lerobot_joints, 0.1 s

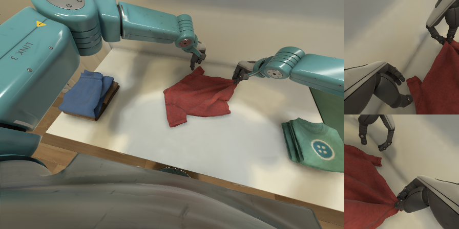R joints 101 45 -103 94 53 -45 54, 641 -202 38, 7 2 -100, 97 23 7, 0, tips 16 40 125, 21 51 126, 4 48 126. L joints 109 10 -114 68 72 -39 49, 680 0 66, 7 -3 -100, -90 42 -7, 39, tips 15 -20 124, 21 -74 125, 4 -74 125. Torso joints 199. Base. Head 12 62. Camera 178 14 453, 46 10 -88, 21 -98 0
{"right_j1.pos": 100.5, "right_j2.pos": 44.5, "right_j3.pos": -103.4, "right_j4.pos": 93.9, "right_j5.pos": 53.3, "right_j6.pos": -45.1, "right_j7.pos": 54.5, "right_grip.pos": 0, "right_thumb_x.pos": 15.7, "right_thumb_y.pos": 40.1, "right_thumb_z.pos": 125.0, "right_index_x.pos": 21.4, "right_index_y.pos": 51.1, "right_index_z.pos": 125.6, "right_middle_x.pos": 3.6, "right_middle_y.pos": 47.7, "right_middle_z.pos": 126.1, "left_j1.pos": 108.9, "left_j2.pos": 9.6, "left_j3.pos": -113.5, "left_j4.pos": 68.1, "left_j5.pos": 72.2, "left_j6.pos": -39.0, "left_j7.pos": 49.3, "left_grip.pos": 41, "left_thumb_x.pos": 15.4, "left_thumb_y.pos": -19.7, "left_thumb_z.pos": 124.2, "left_index_x.pos": 21.0, "left_index_y.pos": -73.8, "left_index_z.pos": 125.2, "left_middle_x.pos": 4.1, "left_middle_y.pos": -73.8, "left_middle_z.pos": 125.0, "t1.pos": 199.2, "forward.pos": 0.0, "left.pos": 0.0, "turn_left.pos": 0.0, "pan.pos": 12.0, "tilt.pos": 62.0}

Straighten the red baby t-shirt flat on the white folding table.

{"right_j1.pos": 100.6, "right_j2.pos": 45.2, "right_j3.pos": -103.7, "right_j4.pos": 93.6, "right_j5.pos": 55.1, "right_j6.pos": -42.5, "right_j7.pos": 50.3, "right_grip.pos": 0, "right_thumb_x.pos": 19.5, "right_thumb_y.pos": 75.8, "right_thumb_z.pos": 106.5, "right_index_x.pos": 18.7, "right_index_y.pos": 28.7, "right_index_z.pos": 113.8, "right_middle_x.pos": 5.6, "right_middle_y.pos": 35.6, "right_middle_z.pos": 119.1, "left_j1.pos": 110.0, "left_j2.pos": 10.8, "left_j3.pos": -112.5, "left_j4.pos": 69.4, "left_j5.pos": 74.3, "left_j6.pos": -39.7, "left_j7.pos": 46.8, "left_grip.pos": 41, "left_thumb_x.pos": 15.3, "left_thumb_y.pos": -19.8, "left_thumb_z.pos": 124.3, "left_index_x.pos": 21.1, "left_index_y.pos": -74.2, "left_index_z.pos": 125.2, "left_middle_x.pos": 3.8, "left_middle_y.pos": -74.4, "left_middle_z.pos": 124.7, "t1.pos": 199.1, "forward.pos": 0.0, "left.pos": -0.1, "turn_left.pos": 0.0, "pan.pos": 12.0, "tilt.pos": 62.0}
